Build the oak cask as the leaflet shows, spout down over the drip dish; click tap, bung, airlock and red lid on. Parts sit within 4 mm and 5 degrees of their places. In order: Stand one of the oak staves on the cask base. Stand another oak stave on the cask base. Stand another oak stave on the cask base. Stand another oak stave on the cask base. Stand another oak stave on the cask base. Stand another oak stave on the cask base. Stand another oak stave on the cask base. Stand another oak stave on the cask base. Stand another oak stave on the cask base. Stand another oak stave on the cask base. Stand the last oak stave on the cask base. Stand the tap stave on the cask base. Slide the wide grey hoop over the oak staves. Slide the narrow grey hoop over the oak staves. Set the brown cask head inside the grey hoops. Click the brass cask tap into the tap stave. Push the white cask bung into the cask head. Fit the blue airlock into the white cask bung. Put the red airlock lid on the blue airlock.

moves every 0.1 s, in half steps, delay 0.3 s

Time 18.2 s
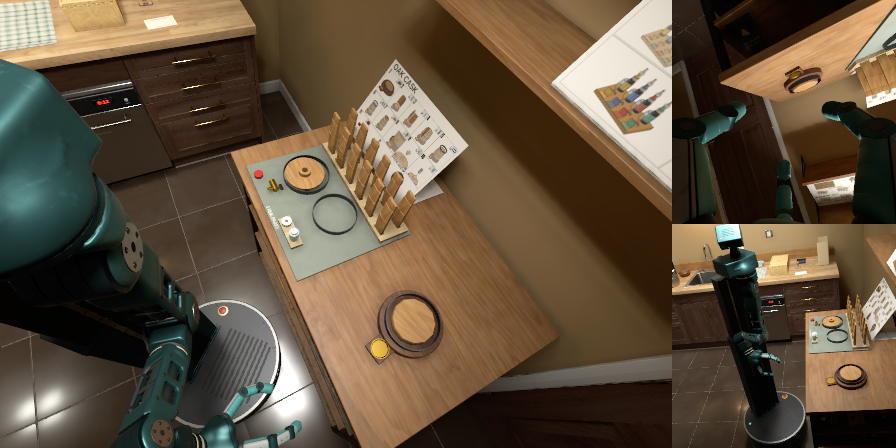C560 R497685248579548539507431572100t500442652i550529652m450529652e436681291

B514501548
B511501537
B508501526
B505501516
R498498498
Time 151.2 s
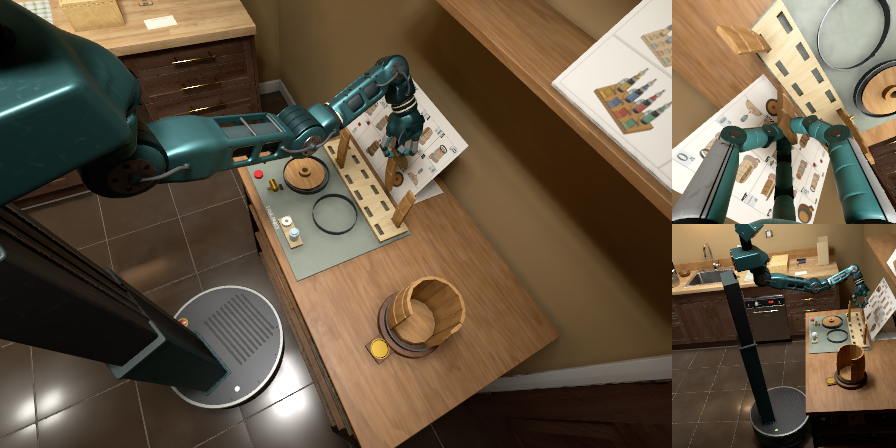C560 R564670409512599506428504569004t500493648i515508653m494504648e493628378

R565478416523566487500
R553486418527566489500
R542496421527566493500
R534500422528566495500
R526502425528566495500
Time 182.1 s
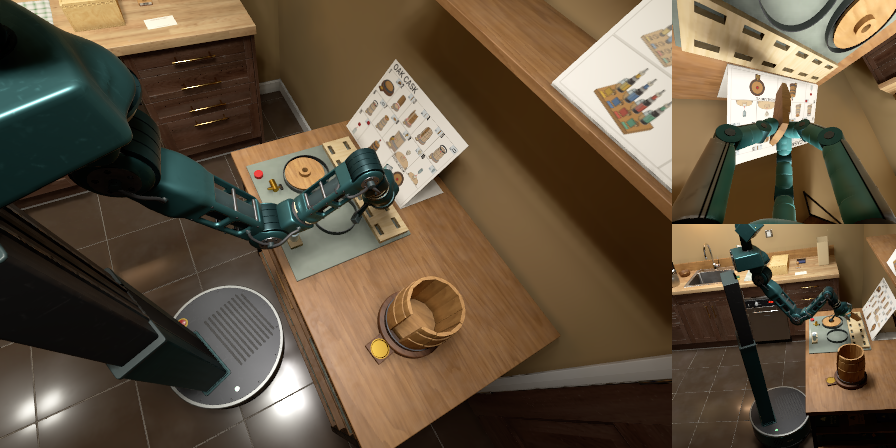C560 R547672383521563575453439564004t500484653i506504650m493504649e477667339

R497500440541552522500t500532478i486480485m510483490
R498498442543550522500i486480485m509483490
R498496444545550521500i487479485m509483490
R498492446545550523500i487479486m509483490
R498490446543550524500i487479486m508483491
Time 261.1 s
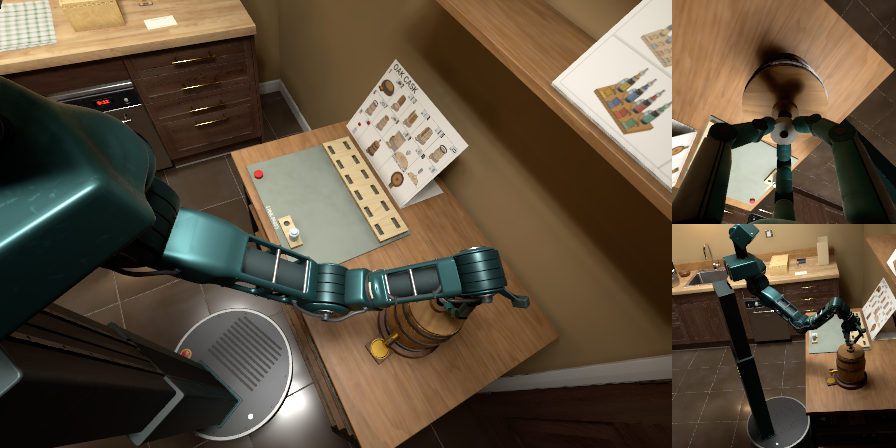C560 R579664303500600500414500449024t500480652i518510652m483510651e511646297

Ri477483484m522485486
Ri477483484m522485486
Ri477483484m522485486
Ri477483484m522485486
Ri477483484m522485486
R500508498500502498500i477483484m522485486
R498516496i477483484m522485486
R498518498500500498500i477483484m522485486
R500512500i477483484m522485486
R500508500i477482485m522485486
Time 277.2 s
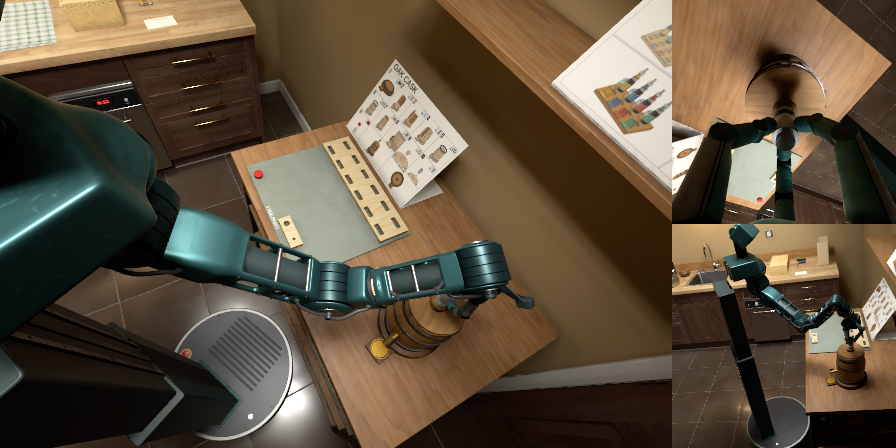C560 R579660303500600500411500454023t500481651i519511651m484510651e512645297

R500506500t500505498i493496497m507496497
Rt500499500i501500500m499500500
Rt500499500
Rt500499500i501501500m499501500
Rt500498500i501501500m499501500
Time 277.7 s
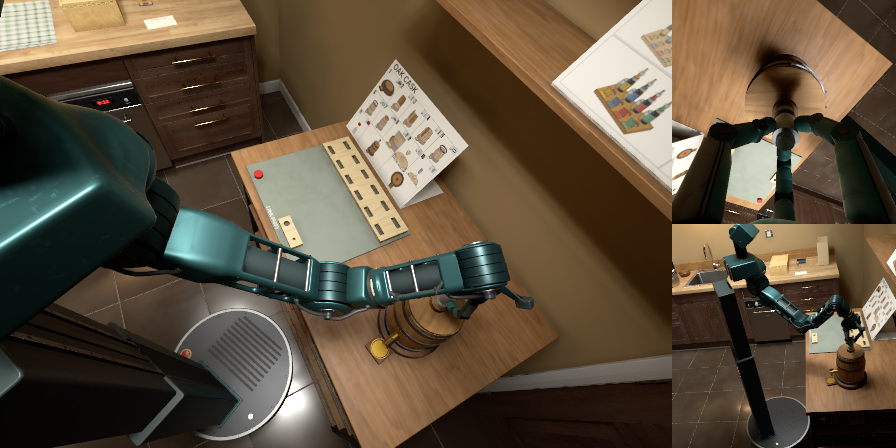C560 R579661303500600500411500454025t500480652i520511652m483510652e512645297

Rt500494500i505503500m494503500
Rt500492500i506503500m493504500
Ri504502500
Rt500498501i501500501m498501501
R500486500t500499501i500500501m498501501
R500466500t500499500
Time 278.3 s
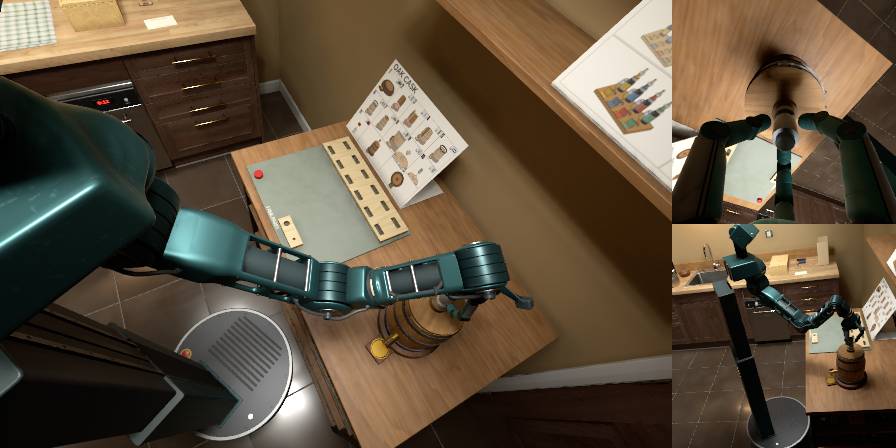C560 R579661303500600500411500454040t500472652i525515652m476514652e512645297

R498450502
R497448506500498500500
R489460531500490502500
R477478563500482504500
R465506588501474506500
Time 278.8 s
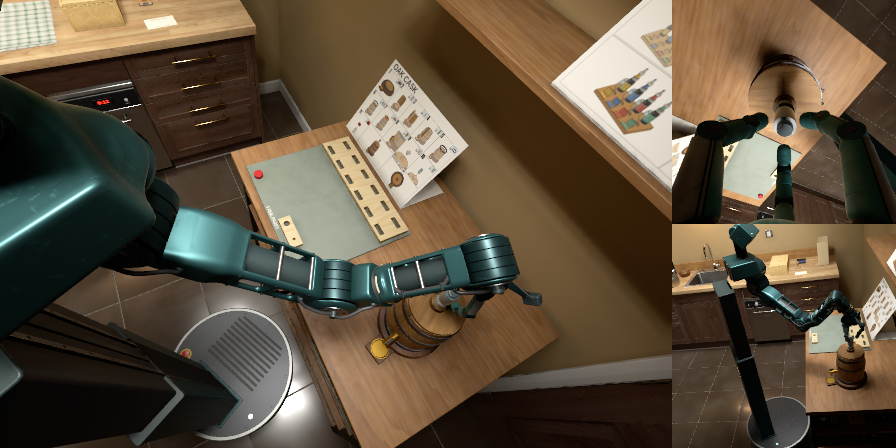C560 R579653303500600500411500454044t500470652i526515653m474515653e515641297

R459534603501468508500
R455556605501466510500
R451562600501466510500
R446564596499464510500
R442564595499464510500
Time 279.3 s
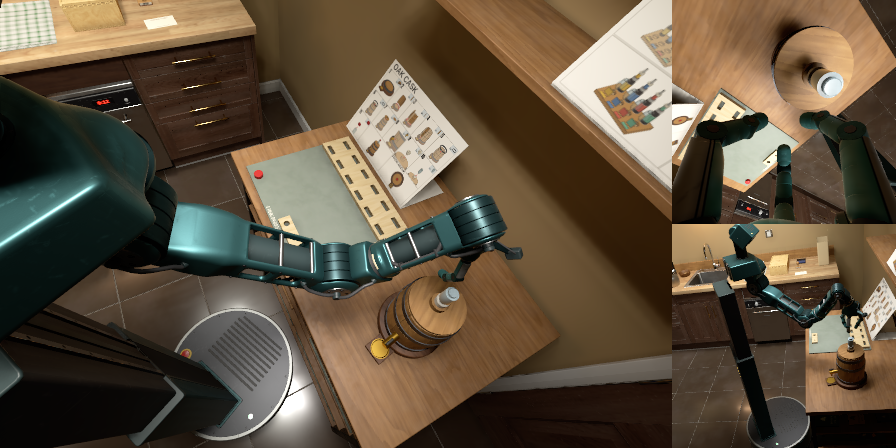C560 R570656325495600500425496434044t500470652i526515653m474515653e513644308

R438564591497464512500
R433562590497462512500
R429560590495460511500
R425556587495460511500
R421556585497460510500
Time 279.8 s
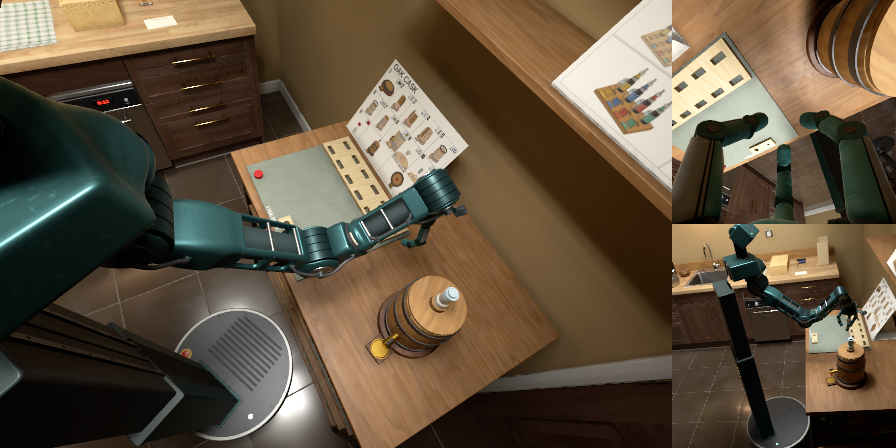C560 R554673349486599494451488414044t500470652i526515653m474515653e503653321

R419554583497460508500
R414552580497460506500
R412550580499460506500
R410548578501460506500
R408548576502460504500
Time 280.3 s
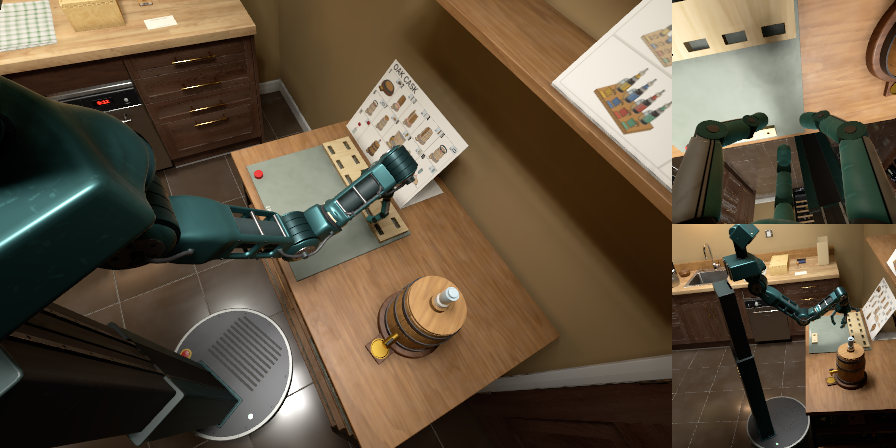C560 R533687371482597484487481403044t500470652i526515653m474515653e491659332

R406546575504462504500
R405544573506464501500
R403542571508464501500
R401542569510464499500
R401540569512464499500
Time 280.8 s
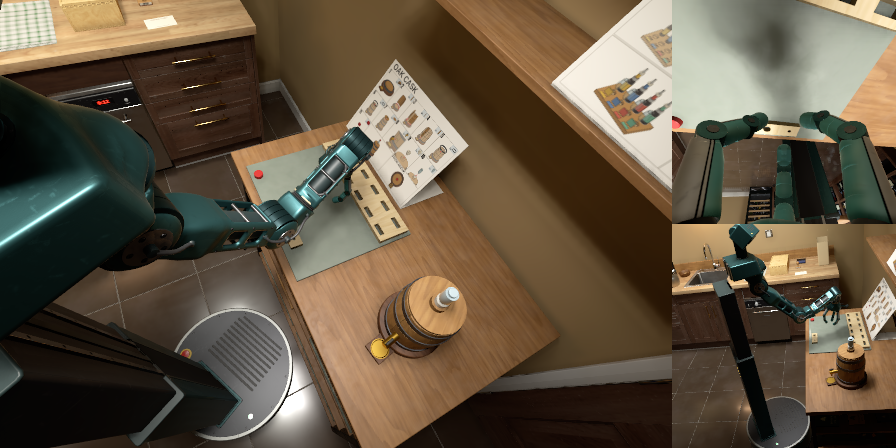C560 R509700391486597479522483404044t500470652i526515653m474515653e479663340

R399538567514466498500
R396538566516466498500
R396536564516468496500
R400534559518470496500
R403532555517472494500
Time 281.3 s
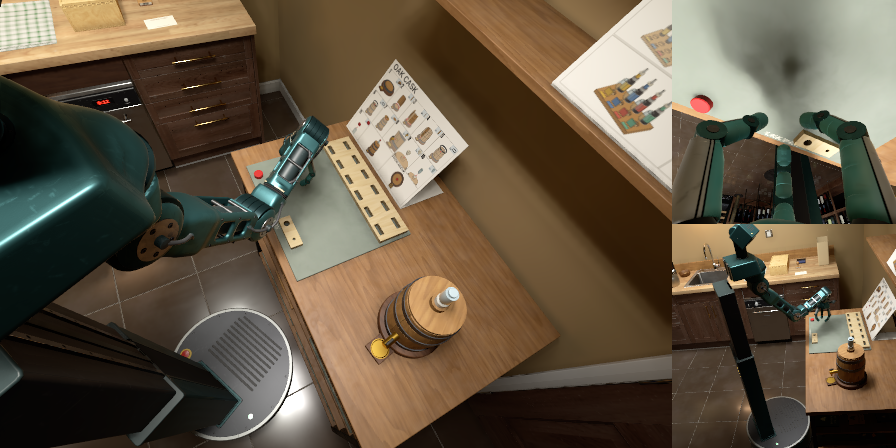C560 R485709407493598484549490413044t500470652i526515653m474515653e468665344

R420526543516478496500
R439518533512484497500
R462510520508490499500
R481504512506494499500
R492502505
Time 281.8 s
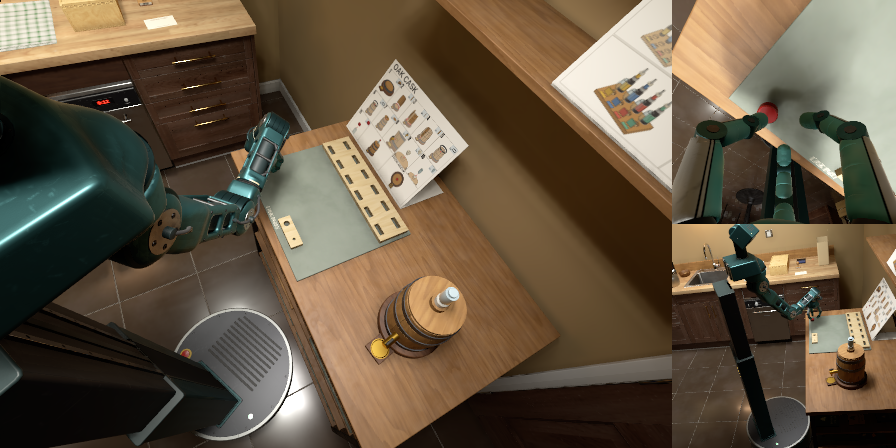C560 R461717421499600497568498427044t500470652i526515653m474515653e456666347

hold
hold
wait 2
R502514500
R502528498
R500532498
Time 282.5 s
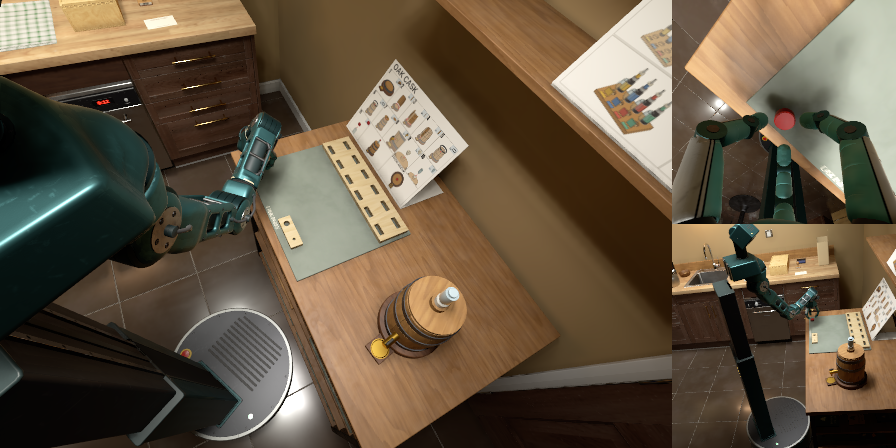C560 R457718424500600500571500430044t500470652i526515653m474515653e454667347

R500528500
R500520500
R500512500
hold
hold
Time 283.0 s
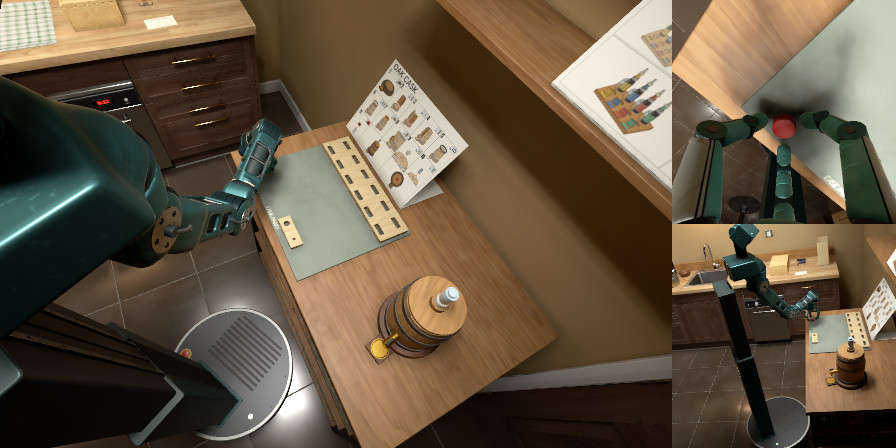C560 R457724423500600500571500430044t500470652i526515653m474515653e454667347

Rt500502500i497498500m503498500
Rt500504500i495497500m505497500
Rt500504500
Rt500504500i495497500m505497500
Rt500504500i495497500m505497500
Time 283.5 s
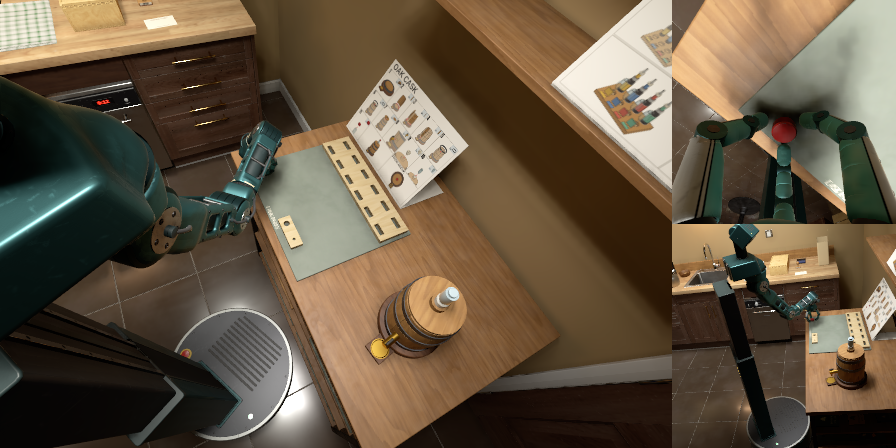C560 R457726423500600500571500430040t500471652i524514653m476514653e454667347

Rt500504500i495497500m505497500
Rt500504501i495497500m505497500
Rt500504499i493496497m507496497
Rt500515493i480488488m520488488
Rt500525486i468482477m531482477
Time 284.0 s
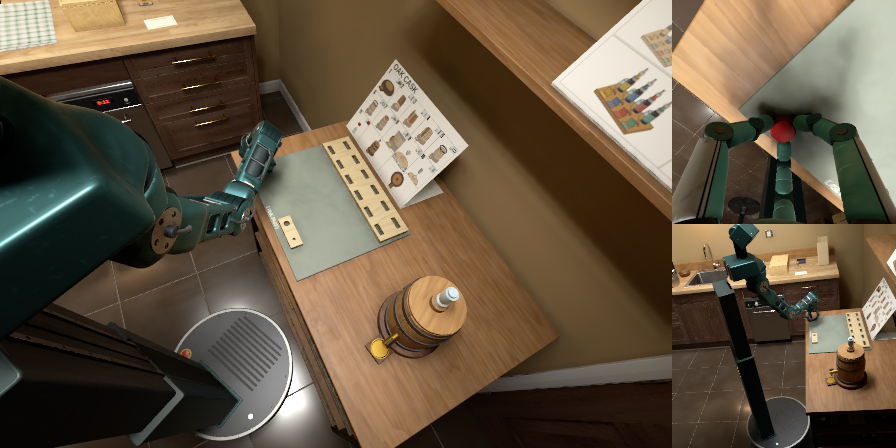C560 R457726423500600500571500430029t500476652i519511653m481511653e454667347

Rt500528483i466480473m534480473
Rt500527484m533481474
Rm533481475
Rt500526485
Ri467481475
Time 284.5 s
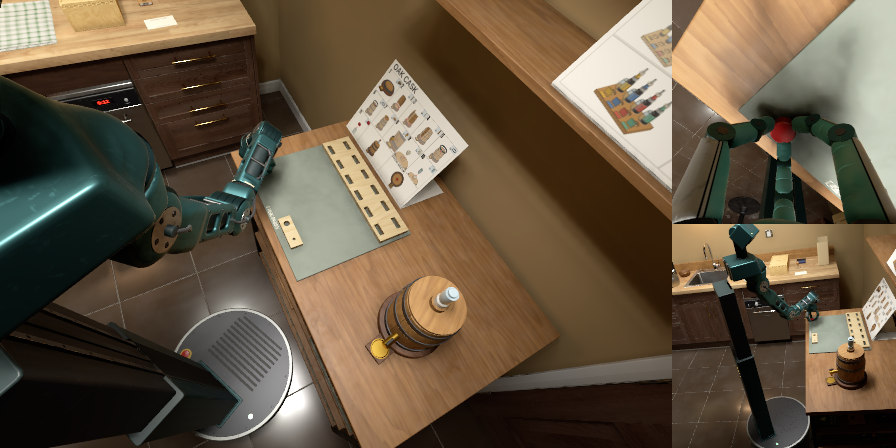C560 R457726423500600500571500430023t500479651i517510652m483510652e454667347

R502496500
R504480500
R510460495500504500500
R531444485500508500500
R555438472500514500500
R580438457498522500500
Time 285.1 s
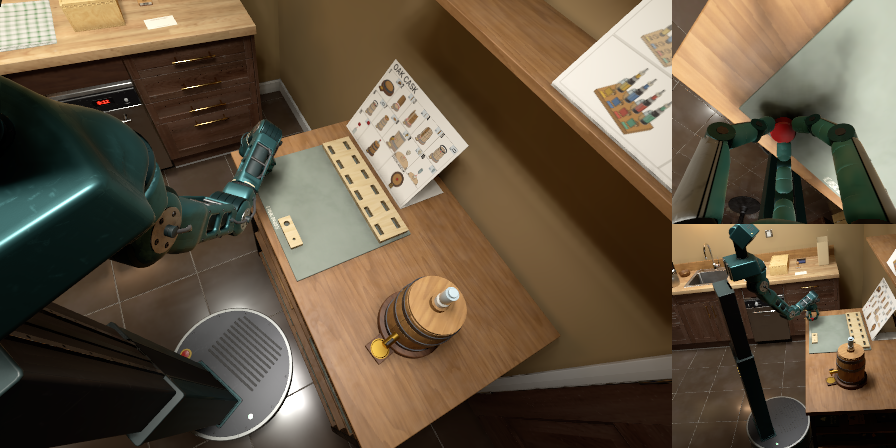C560 R458723423500600500571500430023t500479651i517510652m483510652e454667347

R595442447498526500500
R602448443498528500500
R602454441498530500500
R602456437498532500500
R602456435498534500500
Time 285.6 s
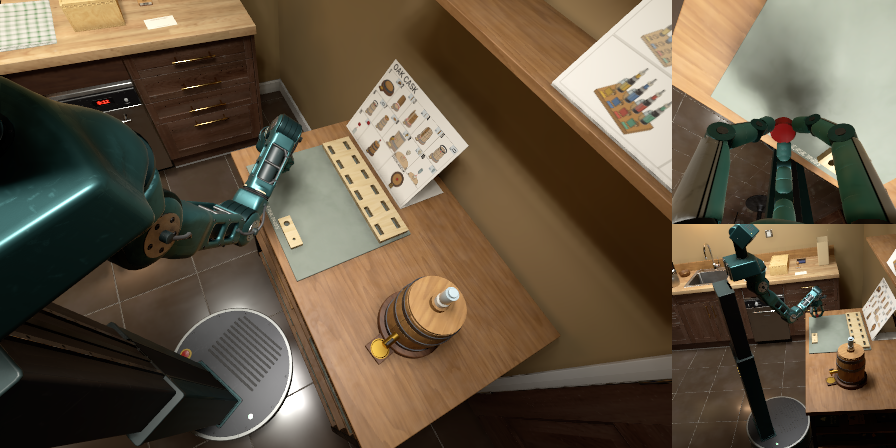C560 R478706412500600500556500417023t500479651i517510652m483510652e461669341

R601456433498534500500
R599456431498534498500
R597456429498536498500
R595456427498536500500
R592454426500536500500
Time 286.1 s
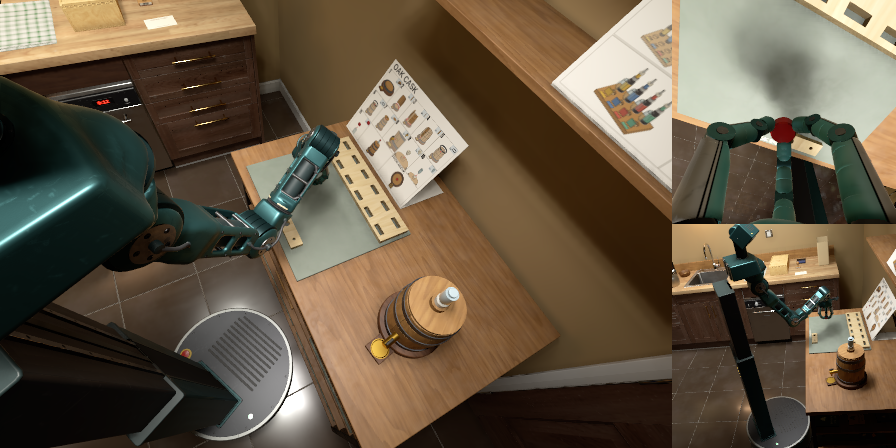C560 R502696397499600500531500405023t500479651i517510652m483510652e470669336

R592452422500538498500
R590452420498540498500
R588452418498540498500
R583452416498540500500
R581450415500540500500
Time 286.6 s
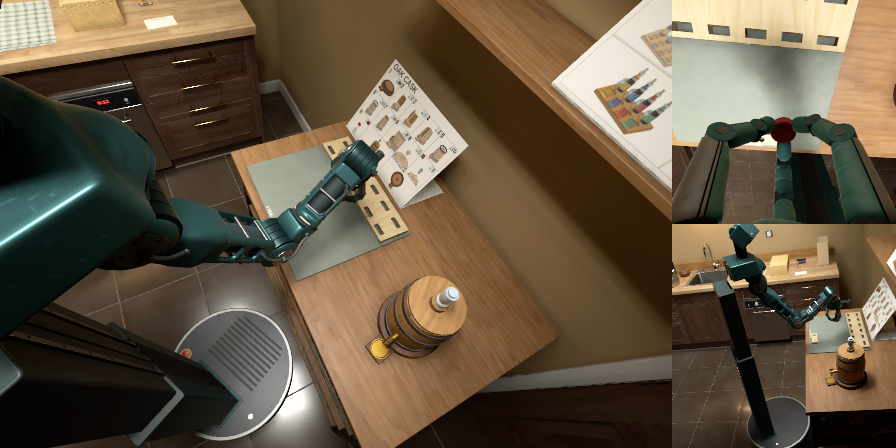C560 R527684377499600500498500400023t500479651i517510652m483510652e482666330

R579450413500540498500
R577448411500540498500
R575448409500542498500
R570448408500542498500
R566448406500540498500
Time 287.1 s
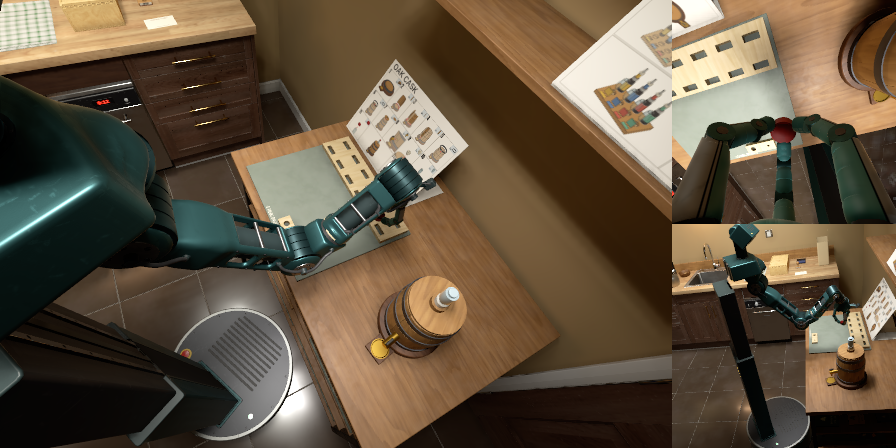C560 R550670353500600501459500409023t500479651i517510652m483510652e498658320

R562446405500540498500
R559446399500540498500
R555450395498538500500
R547462396498536500500
R542474401498534500500
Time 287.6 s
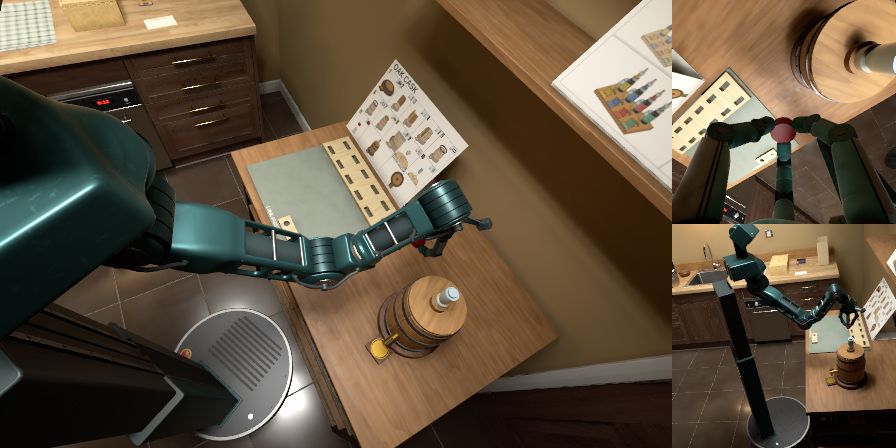C560 R566657330501600501431501427023t500479651i517510652m483510652e508649312

R532488420498528500500
R524496441498520500500
R512502466500512500500
R506500483500506498500
R501500494
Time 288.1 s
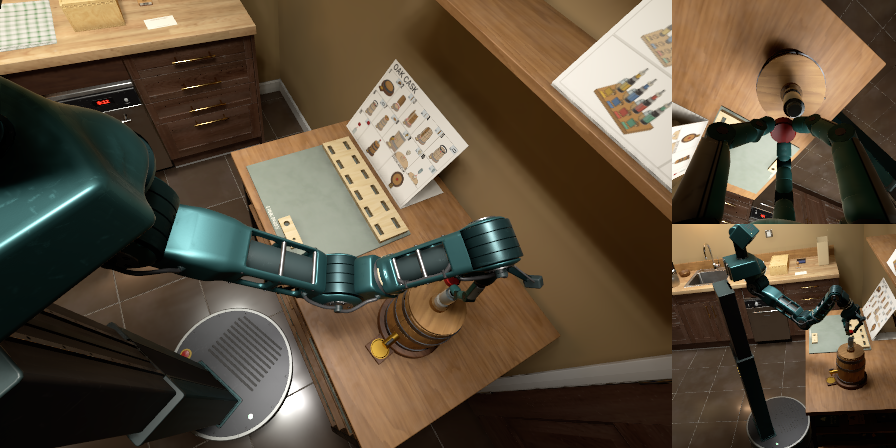C560 R577650306500600500413500450023t500479651i517510652m483510652e516640299

hold
R500500500
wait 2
R500508500498500500500
R500516500
R500518500
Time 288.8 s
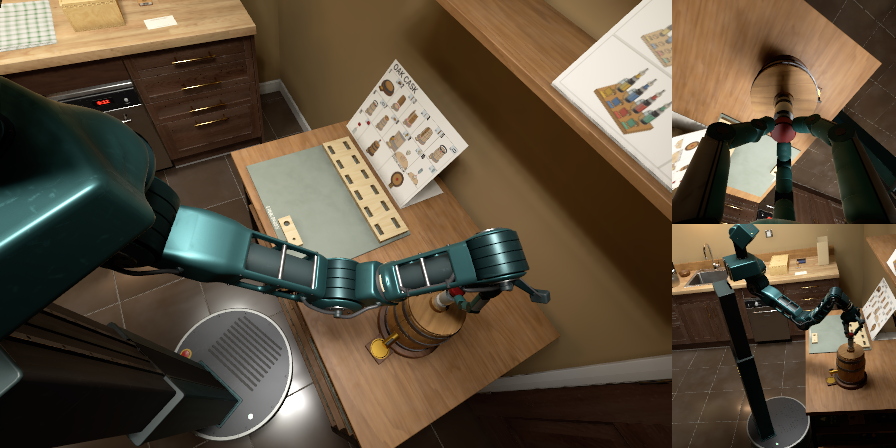C560 R579650302500600500411500454023t500479651i517510652m483510652e516639297

R500512500
R500510500
R500508500
R500508500
R498508500
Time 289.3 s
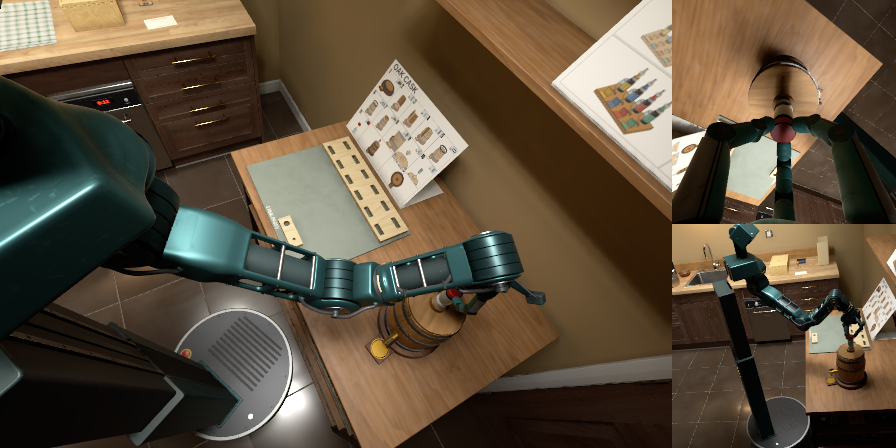C560 R579654302500600499411500454023t500479651i517510652m483510652e515641297

hold
hold
R500502500
hold
R500504500
R500506500
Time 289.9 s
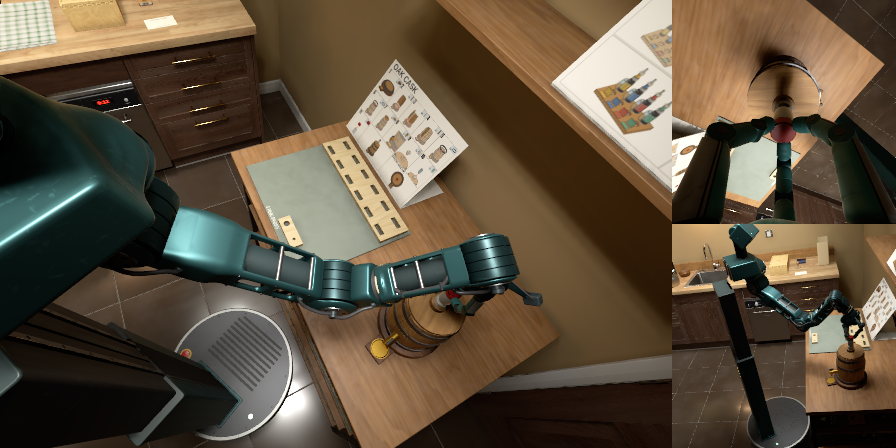C560 R579655302500600499411500454023t500479651i517510652m483510652e514642297

R500512500
R500518500
R500522500
Rt500527484m533482476
hold
R500512500
R500506500
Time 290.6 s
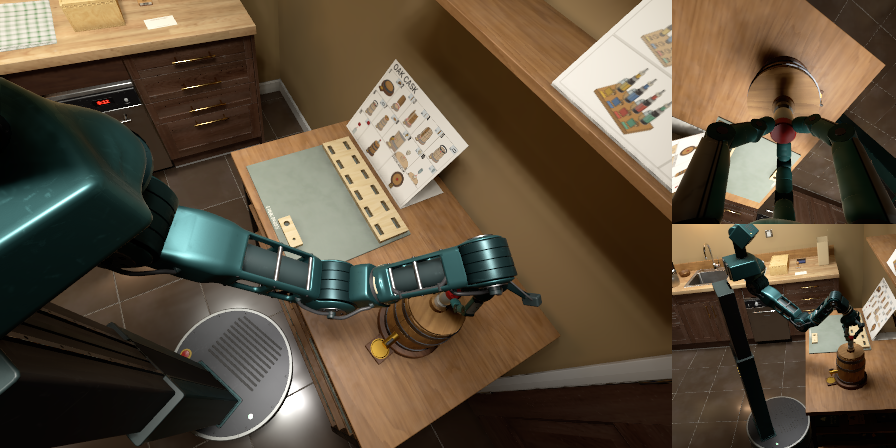C560 R579656302501600499411501454023t500479651i517510651m483510651e514643297

R500500500
R500496500
R500494500
hold
hold
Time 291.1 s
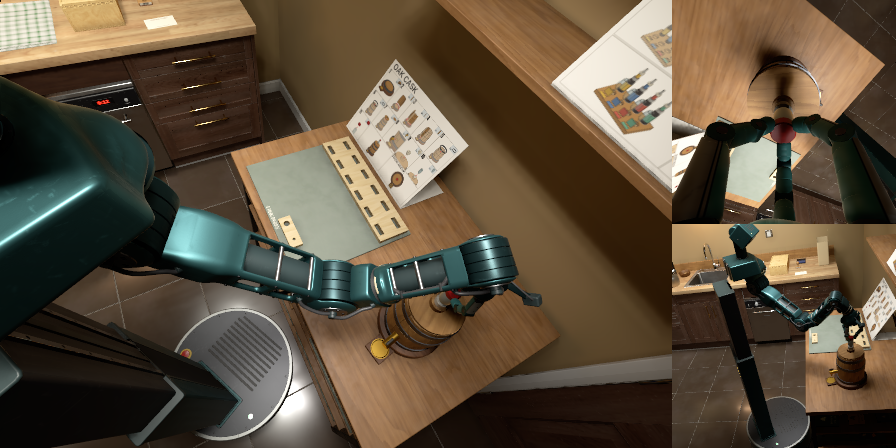C560 R579655302500600499411500454023t500479651i517510651m483510651e514642297

R498496500
hold
hold
hold
R500502500t500514493i482490490m518490490
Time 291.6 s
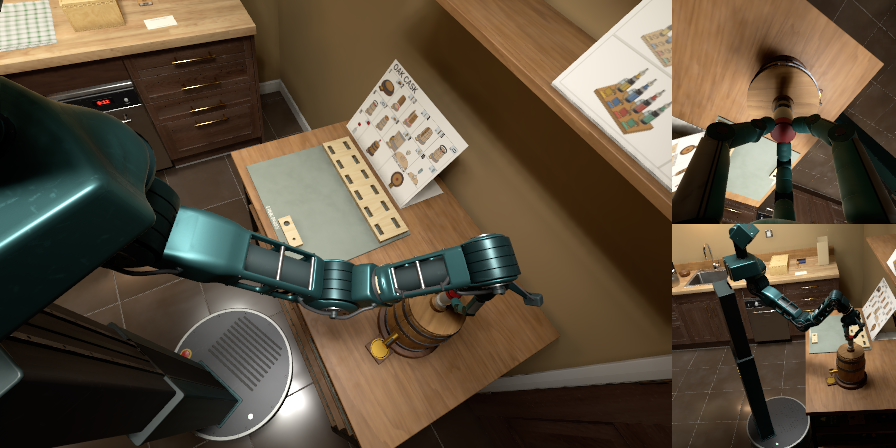C560 R579655302500600499411500454023t500479651i517510651m483510651e514642297

R500506500t500500501i499500500m501500500
Rt500499500i501500500m499500500
Rt500499500i501501500m499501500
Rt500499499i501501500m499501500
Rt500498499i502501499m498501499
Rt500493500i507504500m493504500
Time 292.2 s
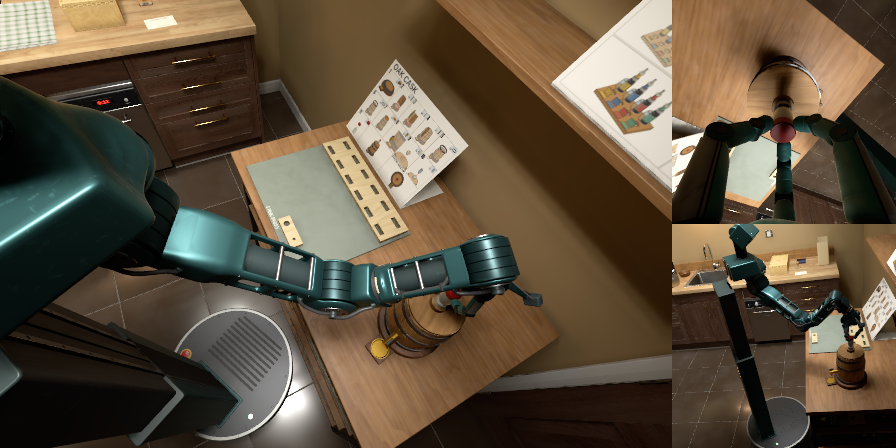C560 R579655302500600499411500454028t500476652i519511652m481511652e514642297

Rt500492501
Rt500496501
R498496500t500497501i504502501m496502501
R500480500t500493500i508504500m493504500
R498464496500502500500t500488500i512507500m488507500
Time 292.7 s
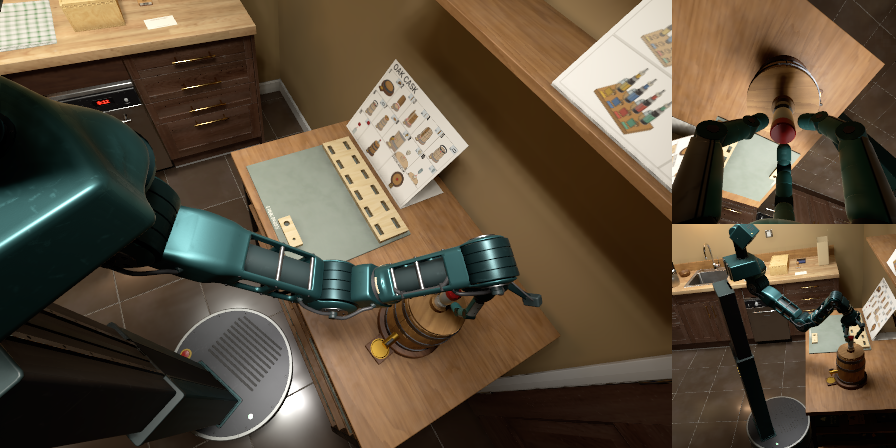C560 R579656302500600499411500454043t500469652i525515652m475515652e514642297

R491460477500504496500t500484500i515509500m485509500
R481468454501508492500t500487500i512507500m488507500
R468484427501512488500
R456502408499516488500
R451516403497518488500
